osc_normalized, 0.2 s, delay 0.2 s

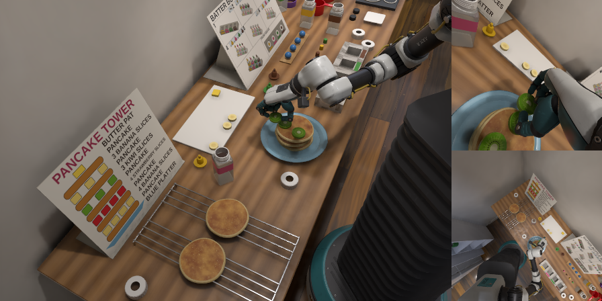R 346 -397 944, 1 0 -100, 77 -64 0, 22, tips 17 20 107, 17 71 108, 6 44 72, -10 41 64, -21 39 58. Base. Camera 733 299 1760, -19 -60 -77, -94 35 -4

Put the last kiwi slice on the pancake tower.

[-0.002, 0.014, 0.005, -0.003, -0.001, 0.000, 0.57, 0.000, 0.000, 0.000, 0.000, 0.000, 0.000, 0.000, 0.000, 0.000, 0.000, 0.000, 0.000, 0.000, 0.000, 0.000, 0.004, 0.218, -0.138]
